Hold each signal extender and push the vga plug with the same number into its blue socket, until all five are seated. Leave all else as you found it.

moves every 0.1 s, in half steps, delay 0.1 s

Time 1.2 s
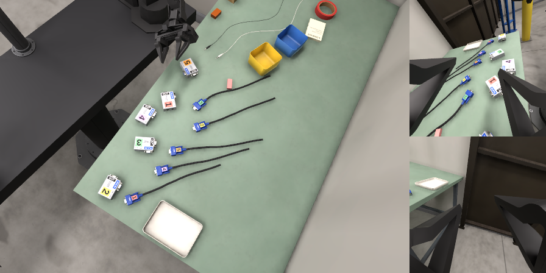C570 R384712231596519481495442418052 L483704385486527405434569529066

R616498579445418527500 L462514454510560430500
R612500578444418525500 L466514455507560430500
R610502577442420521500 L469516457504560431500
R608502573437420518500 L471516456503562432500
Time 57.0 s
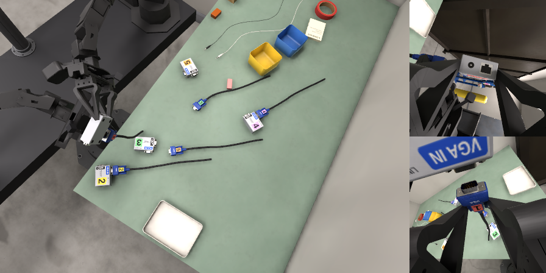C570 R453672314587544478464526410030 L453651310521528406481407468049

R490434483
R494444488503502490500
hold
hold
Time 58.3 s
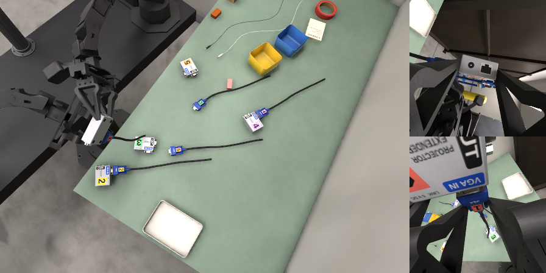C570 R452668311588542476464523409030 L454651310521529407483407468050

R499370452 L538600496
R498376456 L534590495
R497400470501504478500 L522558497516496495500
R496430485506502485500 L511520498506498495500
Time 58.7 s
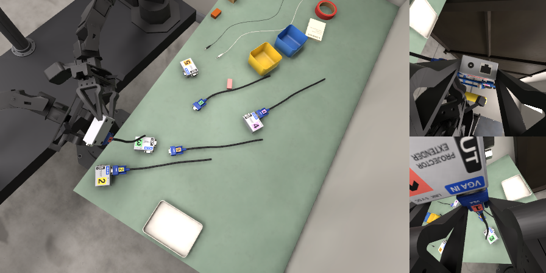C570 R453668311588541476465521409030 L454652310522529407483407467050

R494464501512502491500 L500480503495502496500
R495492514515502496500 L490442507487504498500
R493504520516500499500 L487424510483506500500
R493510522513500502500 L486416512480504503500
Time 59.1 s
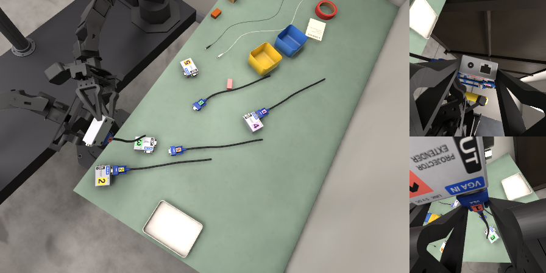C570 R452669311588542477464526410030 L454652310521529407481408467050

R494496515506498499500 L491432508483502502500
R497482508501498496500 L497448508488502503500
R496480505 L498454506489500504500
hold
R498480506
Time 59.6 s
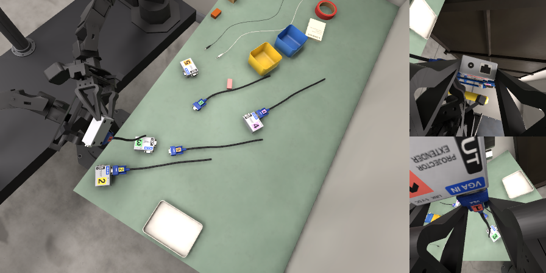C570 R452669311588542477464527411030 L454652310521529407480408467049

hold
R498480506501498496514
hold
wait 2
R498480503
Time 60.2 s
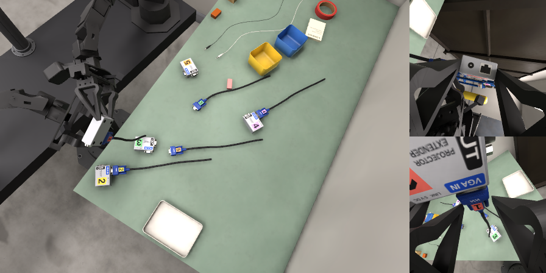C570 R452669312588542477464527411044 L454651310521529407481407467049

R496476499
R492474497502500494500
R490474500
R486478502 L500456507
R482486511 L509448512490500503500
R478496519501498496500 L521436518490498507500
R480516530497494500500 L547420527488494516500
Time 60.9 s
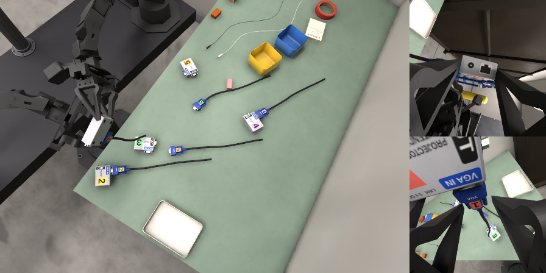C570 R452670312587543477463527411044 L454651310521529407482407467049

R484536538495490504500 L576400539488488526500
R487552540491486506500 L608378556486484539500
R496566542488482509500 L630372569486480549500
R504576538486480512500 L642390581487480558500
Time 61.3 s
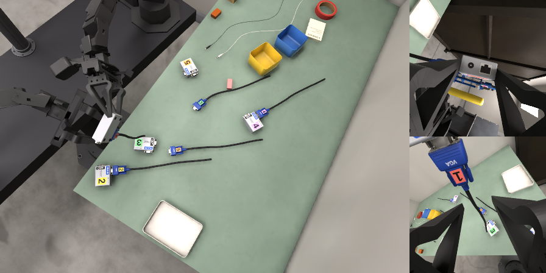C570 R449678318587545480467523409044 L464647313522533408496406465049

R509582532485478514522 L644418587491480563500
R513586530484476515500 L640448589495480564500
R515590531484474515500 L634482587499482564500
R520588530484474515500 L625508583501482566500
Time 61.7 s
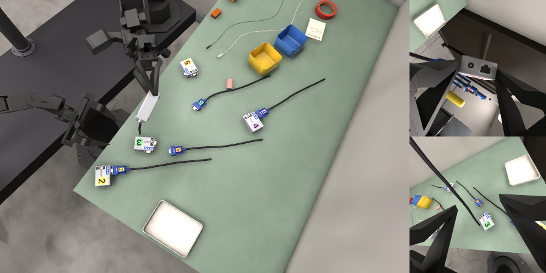C570 R450692323585551486477513404066 L488642324521541411531411466049

R524582528486474515500 L620528580501484566500
R526582525488476513500 L613558572503482567500
R528582523490476513500 L608584566505482566500
R527582520492478511500 L602600564505480566500
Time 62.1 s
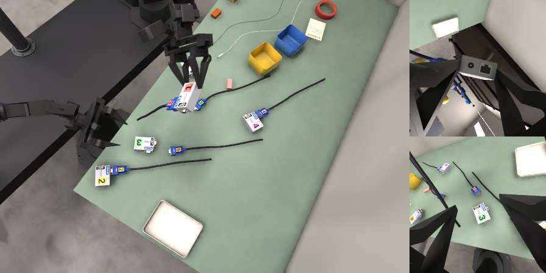C570 R453708328581559493490502401066 L509654334513553416563430466049

R524580521493480510500 L596612559505480566500
R521576518494482508500 L589626551505480566500
R520568517495484506500 L581630548504480565500
R519554514496486505500 L575632543501478563500
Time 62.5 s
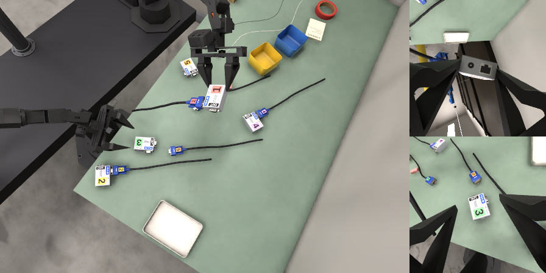C570 R455724330576565499501497400066 L525674343502560420586459471049

R519540512498488503500 L571632538500478560500
R517524510497492500500 L563638529499480552500
R514510508 L554642521498482543500
R514498505501498498500 L540648510496488529500
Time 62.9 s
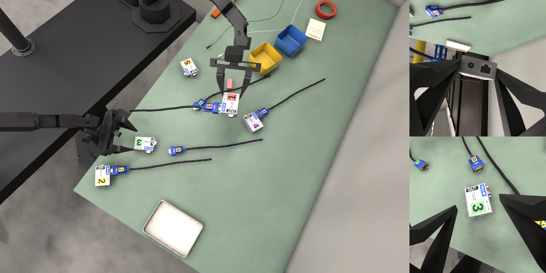C570 R456733332573568501507494400066 L535695349493561421597485480049

R512490507502498497500 L527652500497490520500
L514650495
L502642494501494506500
L496624499502496504500
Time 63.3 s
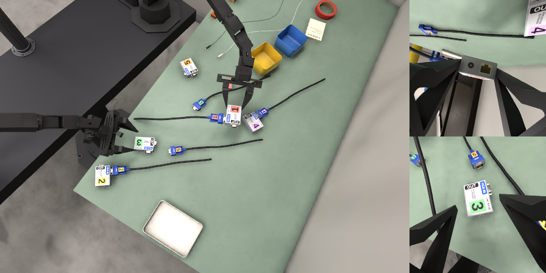C570 R456735332572569502508494401066 L541721351488560421599498484049

L494604501503496502500
L493576502502496501500
L496550502
L496526502500496500500
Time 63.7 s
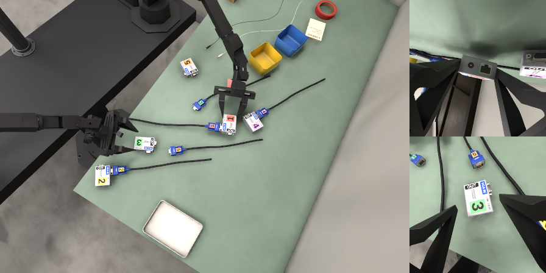C570 R456735332572569502508494401066 L540743352489562422599499485049

L498508499500496500517
hold
L499494494
hold
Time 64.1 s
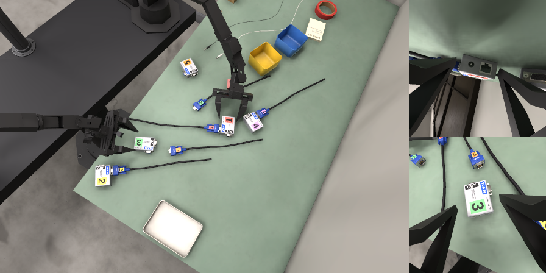C570 R456735332572569502508494401066 L539746352490562423599500486066

hold
hold
R513490502 L505474496497500498500
R516498505 L507454498495500496500
R520516503 L503434502495502494500
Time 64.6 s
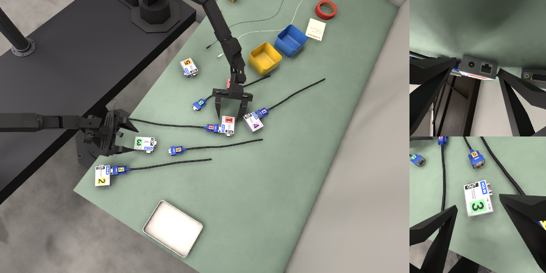C570 R456736332572569502508494400066 L539746352490563423599500487066

R525528504 L497412508493508492500
R526534502 L478396513497522488500
R524532501501498496500 L453394520504536485500
R522518501 L425408531512556481500
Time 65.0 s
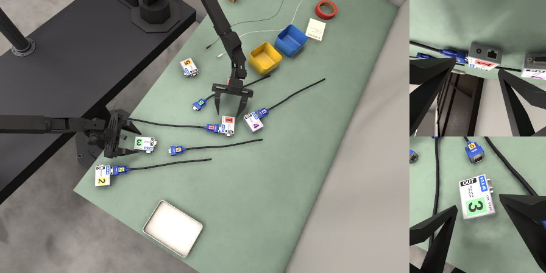C570 R458744332572569502507495400066 L536737355484564425597498478066

R519506502501498496460 L406426540518570476486
R516494502501498496460 L400450550525578474500
R515486504502500497460 L409468559530578473500
R513486502502500497490 L427488561531566478500
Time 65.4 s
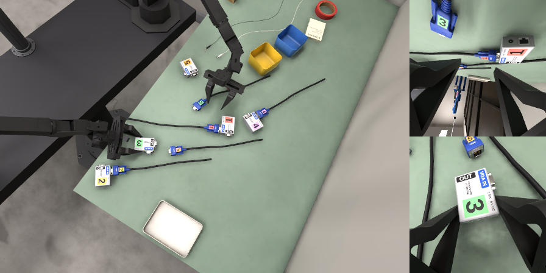C570 R459747332572569502508494400050 L521732363466576445581494441052

R512486501502500497490 L447500558528552483500
R510486503502500497490 L469506542518534489500
L482506524510520493500
L492500511
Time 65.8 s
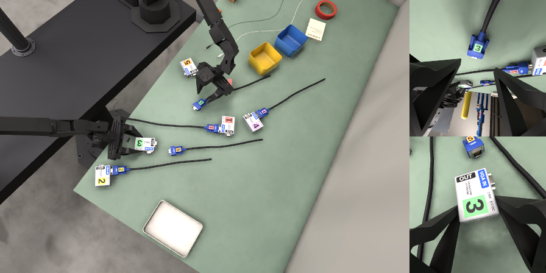C570 R459747332572569502508494400049 L514736370460584464565499424052

hold
hold
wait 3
L498498493498500499500
L497506490
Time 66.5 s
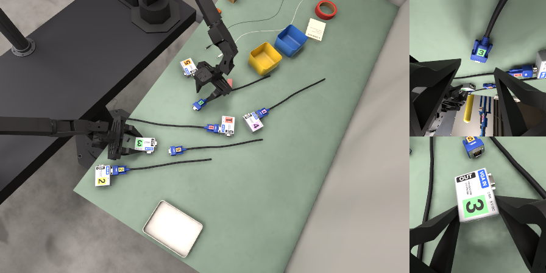C570 R459747332572569502508495400049 L513736371460585467564500423052

L497524488
L495538486
L494544488
L493542490498498499500
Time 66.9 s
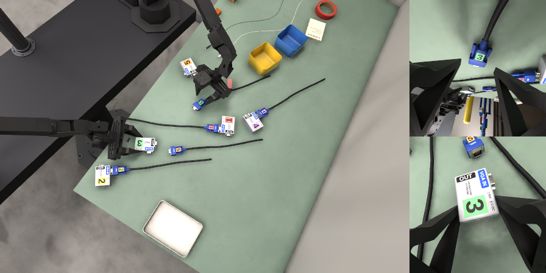C570 R459747332572569502508495400049 L513742370460585467564500423052

L493532492
L496520492
L499508494498500499500
L499500494
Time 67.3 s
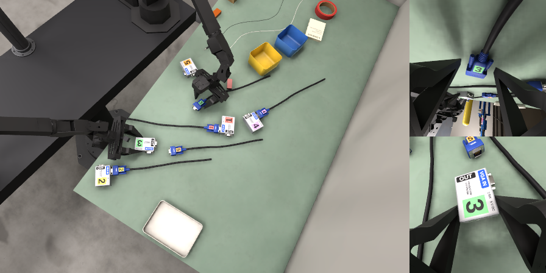C570 R459747332572569502508495400049 L512747370460585467564500423052

hold
L499494494498500499460
L499494494498500499460
L501494496498500499463
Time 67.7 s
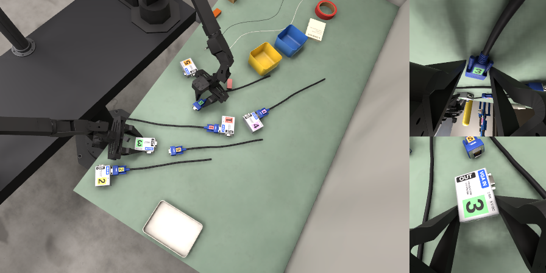C570 R459747332572569502508495400049 L512747370460585467564500423030

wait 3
R509468502502500494500 L506478489495500496500
R509450502503500492500 L509460482494500495500
R509426504504502488500 L512444474
R513398510508504483500 L515426464491500496500
R526362519516512475500 L517404453
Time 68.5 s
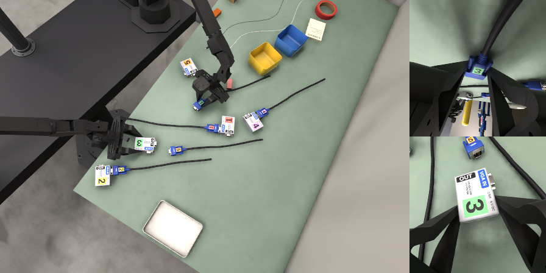C570 R460743332573568502507495400049 L513745368460585467565501424030

R535340531528520469500 L521386446488502493500
R542330541543530462500 L517366443488504493500
R546322549553538455500 L513356445486508495500
R543326549562542454500 L504366451486514499500
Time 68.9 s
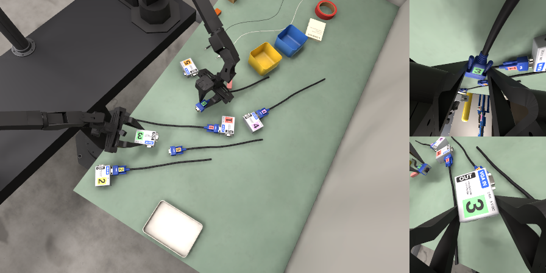C570 R463729335580560501494510401049 L515734362460585466564499423030

R537334550566542455500 L495384459484518505500
R533354547569542457500 L488402466479522514500
R531372543574542458500 L479418472473522527500
R527380537577540457500 L471432476469518542500
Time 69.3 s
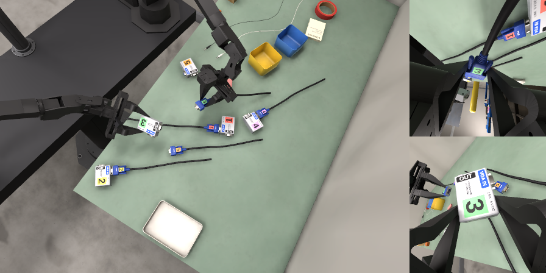C570 R468713342590543497474548416049 L513719357452580464556497417030

R525386534578538458500 L464438478467510555500
R523390532578536456500 L461436479467504565500
R522390531577534453500 L457436478467500571500
R521386533578530446500 L457436481468500573500
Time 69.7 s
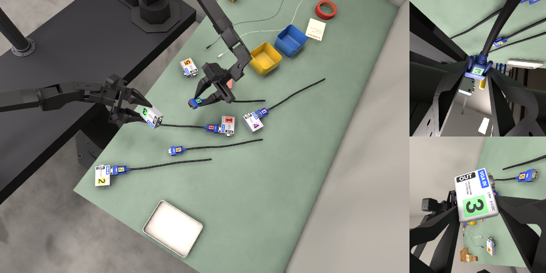C570 R471699347596526491473584454049 L507712354429556457552500414030

R516382532574524441500 L459440485468502573500
R513378532569518434500 L461446486464504568500
R509376532563514429500 L461444486460504560500
R503378532550510430500 L456432482458502546500
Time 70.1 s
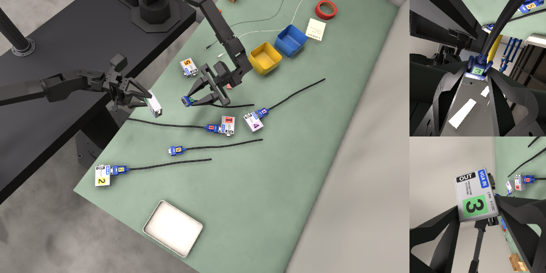C570 R474685351599502483497600497049 L501704351414517452550505413030

R502388531536504435500 L448418479461502533500
R503406522521502446500 L444416475470502520500
R509426512510502460500 L444418475479500512500
R510444503502502474500 L453422480
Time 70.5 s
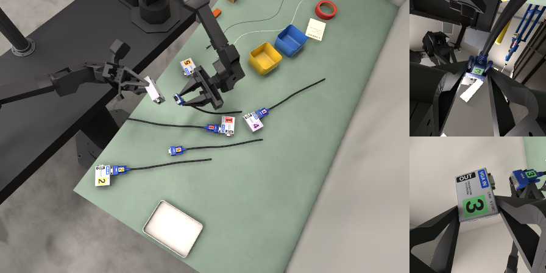C570 R475672356594474478530594516049 L492696347413491452549500413030

R508456499 L464424485487498500500
L474436491
hold
L490456500
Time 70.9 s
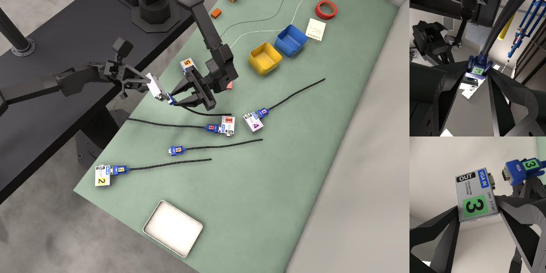C570 R477671356593470478533593515049 L488691345413489452549499413030

hold
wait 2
L493458502493500500500
L490452503492500501500
L485448504490500503500
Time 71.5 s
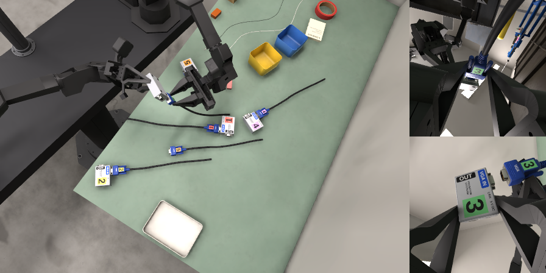C570 R477671356593470478534593515049 L488690345413488451549499413030

L482444504
L483444502
hold
hold
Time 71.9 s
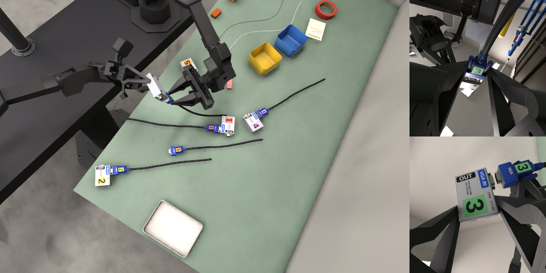C570 R477671356593470478534593515049 L486688345414486451549499413030

hold
R500480497505500496500 L489454502490500497500
R502490497507498498500 L481446498488502499500
R505510496510498503500 L470436497483506500500
R509530494514498508500 L455426497480508500500
R512550494516496512500 L444414495477510500500
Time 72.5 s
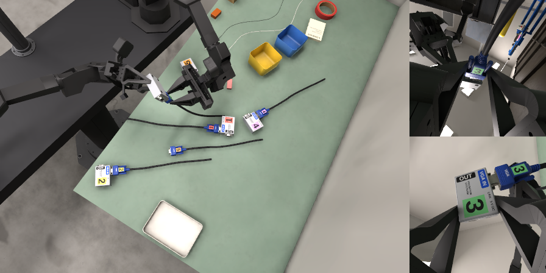C570 R477671356593470478534593516049 L486687345414485451549500413030

R513570492518496516500 L432402494473514503500
R516582492520496517500 L423394493470516503500
R516594492520496520500 L416388492468516503500
R518596493
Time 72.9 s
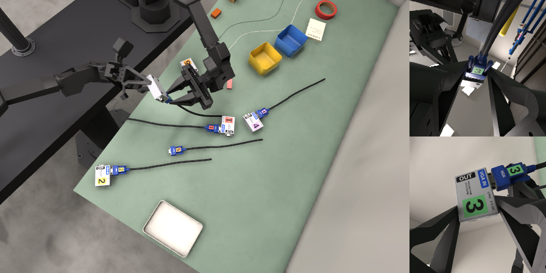C570 R477671355593472477533593519050 L485686344414484452549499413030

R515588496 L421398496472516501500
R511556498509498512500 L441418496477512500500
R506516502505498504500 L465440497484508498500
R498472503496500495500 L492466501492502497500
R490434503492502487500 L515488504499498494500
R485420504490502483500 L525498506502496494500
R483412502492502481500 L530504507505494494500
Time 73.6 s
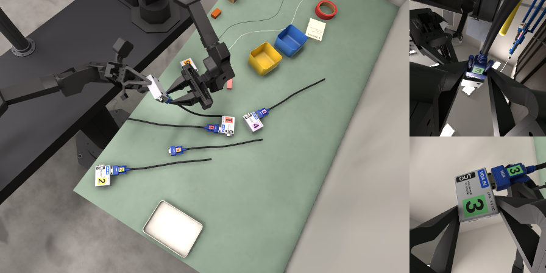C570 R477671356593472477533593518049 L485686344414484452549499413030

R488430503494502485500 L521494506504496495500
R490448503498500489500 L509486504500498497500
R493452502 L506484502498498496500
R493454502
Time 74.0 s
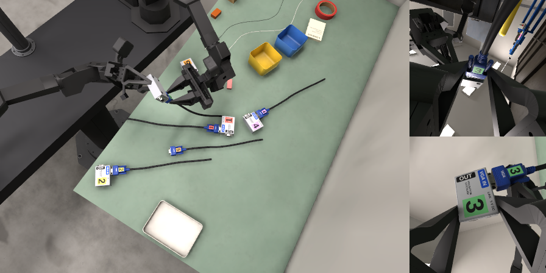C570 R477671356593471477533593517049 L486686344414485452549499413030

hold
hold
R492452501 L506482502497498498514
hold
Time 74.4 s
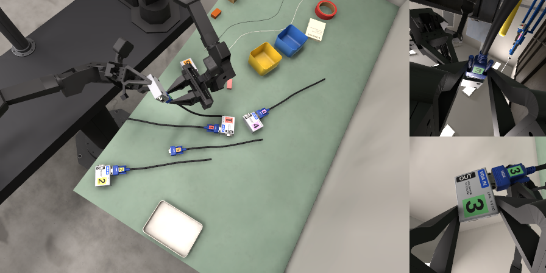C570 R477671356593471478533593517049 L486686344414485452549499413035

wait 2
L502480501
L502472501494500498500
L503462500492500497500
L508454503
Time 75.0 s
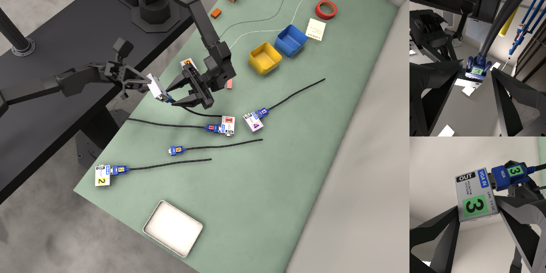C570 R477670356593470478534593516049 L486686344414485452549499413044

R494456498503502492500 L511448508491500496500
R493448490510502493500 L519446514
R494442475520504493500 L526446522494500495500
R493442452535510496500 L531448528499498494500
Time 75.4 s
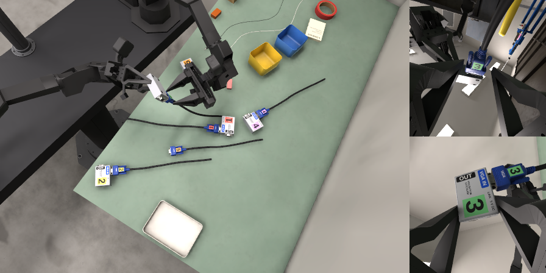C570 R477671355593471477533593518049 L488684345414485452549500413044

R489438427553518499500 L532452534508496493500
R485442399570528503500 L530458537516494492500
R481446378585534503500 L523468540524494491500
R471456371592540506500 L516478539534490488500
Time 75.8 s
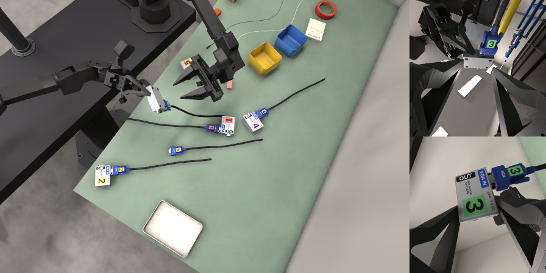C570 R477674344590488459530586541049 L494682350415492449551509414044

R466466372596542509500 L506486539540488487500
R458472379597544510500 L499494542545486483500
R456478388597544510500 L495500546548484483500
R454484394597546510500 L496506549550482483500
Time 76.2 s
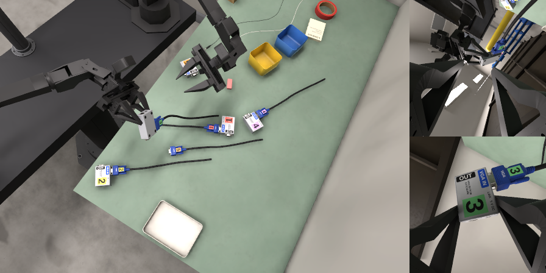C570 R472679326577523441536562570049 L494685356418511444557528423044

R454490398597548510500 L497510550550478483500
R452492404594550510500 L499516552549476481500
R451494411593550512500 L499520552547476480522
R452496420593550512500 L498524553546476479500
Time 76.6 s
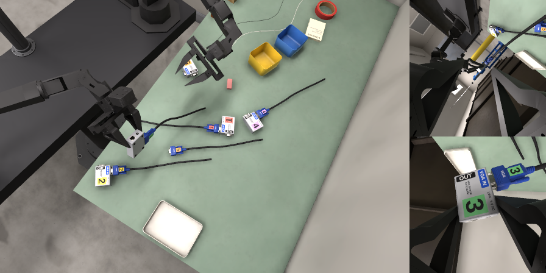C570 R465688310555561443552530580049 L494691364426535442567546442062

R454498428592550514500 L498526556547474477500
R455500434590552512500 L500528557545472476500
R457502438588552516500 L500528557544470475500
R460512443588552518500 L499530559542470474500
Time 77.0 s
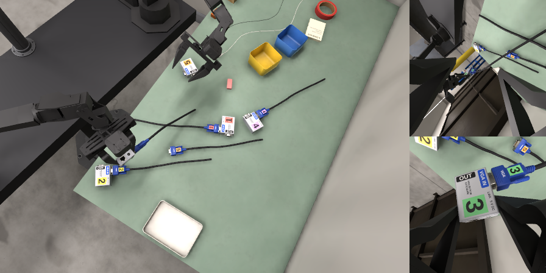C570 R458697299530589466572502569049 L494698372440558446579552468066

R465520447588552523500 L501532563540468473500
R465526449588552526500 L504536565537468470500
R469532452587552530500 L510540567535468469500
R471532456587550530500 L511542568534468468500
